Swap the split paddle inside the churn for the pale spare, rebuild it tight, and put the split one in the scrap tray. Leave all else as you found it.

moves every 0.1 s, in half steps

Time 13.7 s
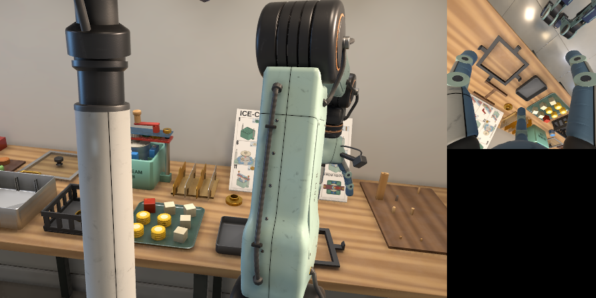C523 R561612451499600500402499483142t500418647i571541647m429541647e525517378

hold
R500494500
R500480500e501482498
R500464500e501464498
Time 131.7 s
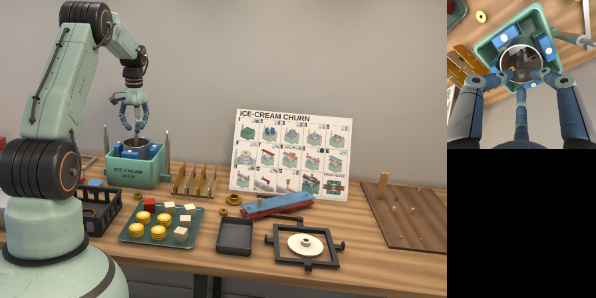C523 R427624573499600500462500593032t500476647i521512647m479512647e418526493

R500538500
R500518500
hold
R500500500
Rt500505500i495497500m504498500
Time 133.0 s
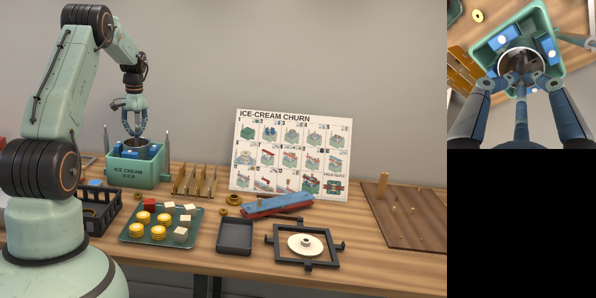C523 R427627573499600500462500593009t500487647i511506648m489506648e418528494

Rt500506497i492495495m507496496
Rt500516491i480488486m519489487
Rt500519489i476486483m522488483
hold
Ri477487484
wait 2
R500490500498500499500
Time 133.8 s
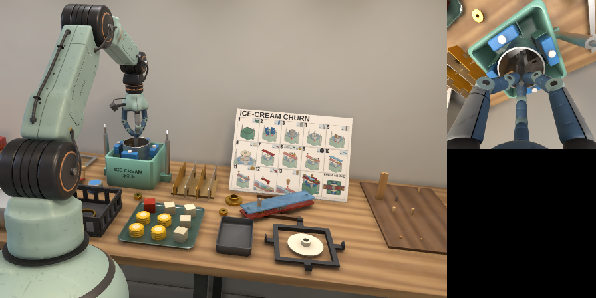C523 R427627573499600500462500593006t500488646i510506647m491505646e418528494

R500478500
R500460500
R501440498t500518490i476486482m522487483
R500420500t500520488i473484479m525485480
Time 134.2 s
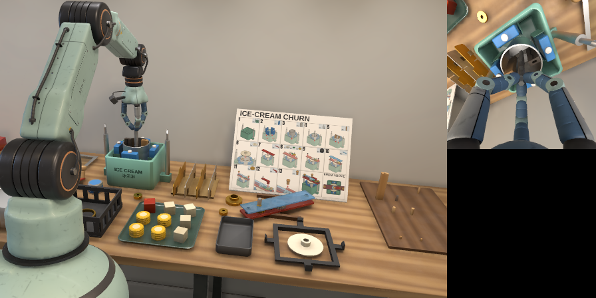C523 R427619573500600500462500593006t500488646i510506647m491505646e418525492

R500406500t500523486i471483476m527484477
R500400500t500524485i470482474m528483475
R500400500i470482475
R504406498500496500500
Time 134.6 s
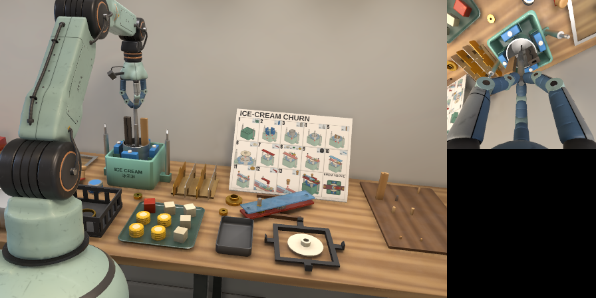C523 R427601574500600500462500592005t500489646i509505646m491505646e418521488

R511418499500492500500
R521436497500484500500
R532452496499474502500
R542466494497468500500
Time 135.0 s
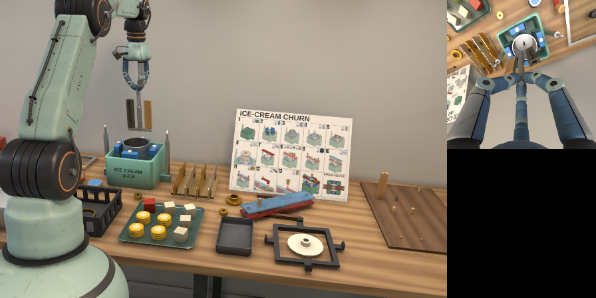C523 R432583573499600500450500587005t500489646i509505646m491505646e420520487

R546476492498464499500
R548480494500462500500
R546480492500464500500
R546480492500464500500
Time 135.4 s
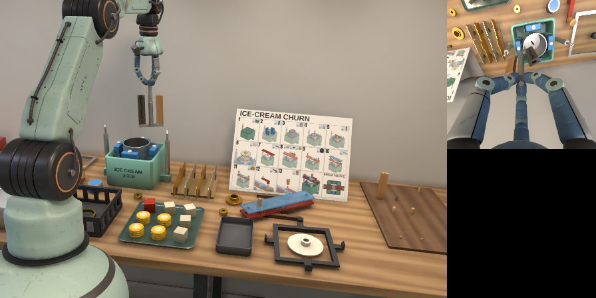C523 R442579572499600499429500570005t500489646i509505646m491505646e424521487

R545480494500462500500
R545482494500464500500
R542482494498468499500
R535492496498474499500
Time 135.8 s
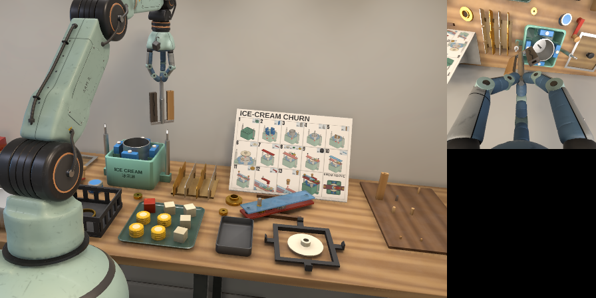C523 R452575570499600499412500548005t500489646i509505646m491505646e428522487

R525502495500480500500
R514510496500488500500
R504514498
R500510500
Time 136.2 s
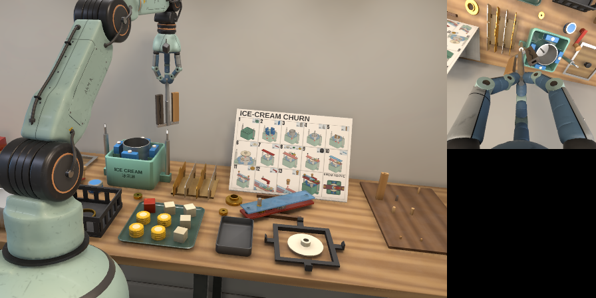C523 R456577570499600499408500539005t500489646i509505646m491505646e429523488

R500502500501500498500
hold
hold
R498500499
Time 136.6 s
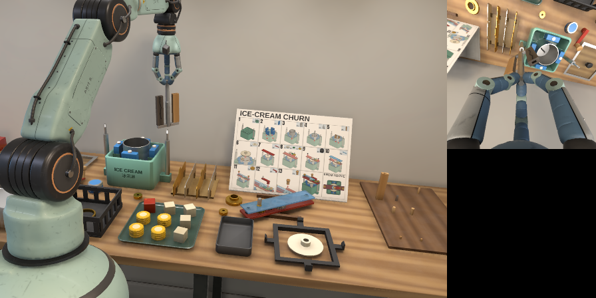C523 R456577570500600499408500539005t500489646i509505646m491505646e429522487

R497504500
R497506500
R496506499
hold
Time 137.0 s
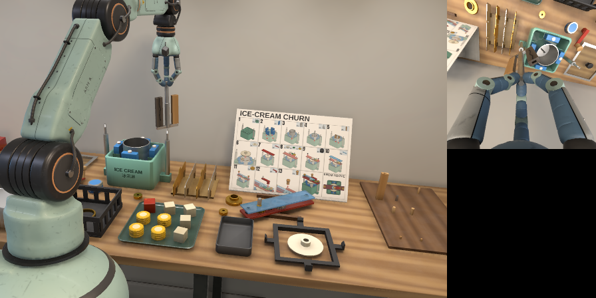C523 R455579570500600499408500539005t500489646i509505646m491505646e429522487

R500500500
hold
hold
hold
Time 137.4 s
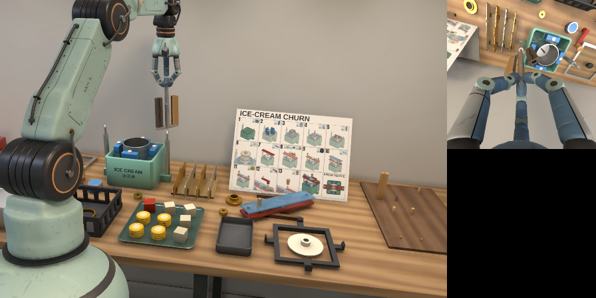C523 R455579570500600499408500539005t500489646i509505646m491505646e429522487

R498500499
R498504499
R498506499
R501508498
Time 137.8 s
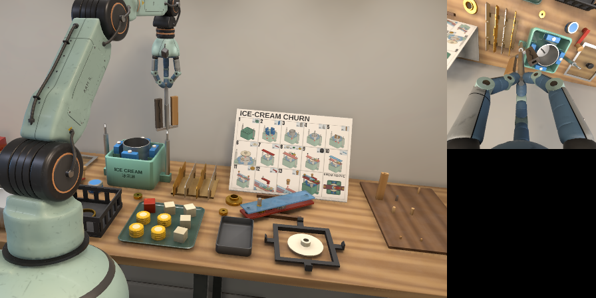C523 R455580570500600499408500539005t500489646i509505646m491505646e429522487

R501508498
R500508500
R500508500
R498508499
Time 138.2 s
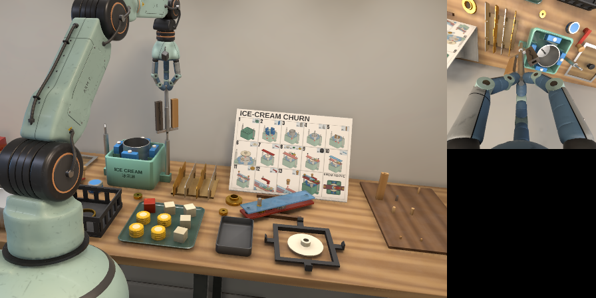C523 R455583570500600499408500539005t500489646i509505646m491505646e429522487

hold
hold
R500498500
hold
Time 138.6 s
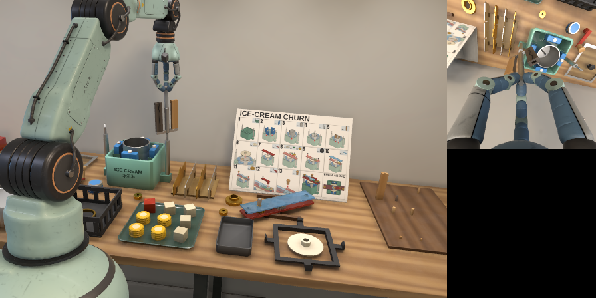C523 R455583569500600499408500539005t500489646i509505646m491505646e428522486

R500500500
R502512501
R504526501
R504530501500500503500
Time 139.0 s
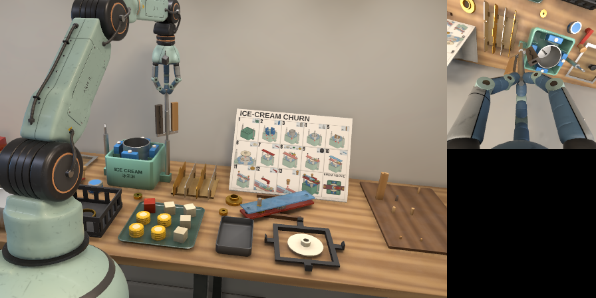C523 R455586570500600499408500539005t500489646i509505646m491505646e429522487

R503528500t501518489i477485482m522487483
R503518500t500506497i491494495m508495495
R501506498t500499500i501501500m499500500
Rt500497500i503502500m498502500
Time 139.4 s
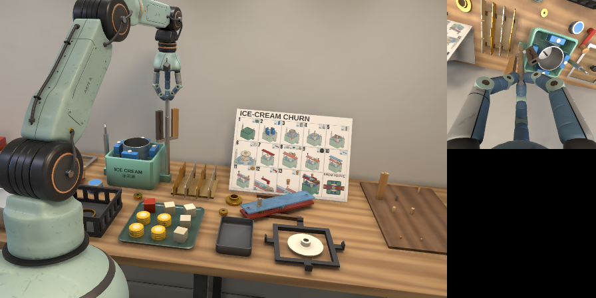C523 R456591570498600499408499539008t500487646i510506647m490505647e429522487

Rt500496500i504502500m496502500
Rt500489499i510506499m490506499
Rt500492500i508505500
Rm494504500
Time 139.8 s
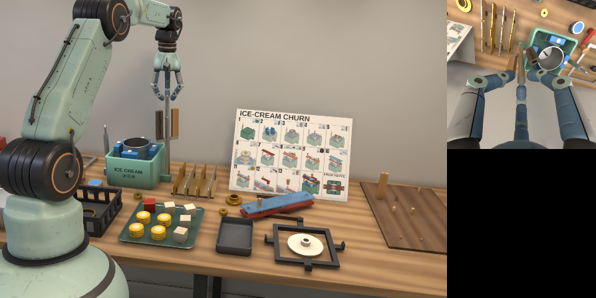C523 R456591570498600500408499539022t500480646i516509646m484509646e429522487

hold
R500498500
R500488500
R500476500
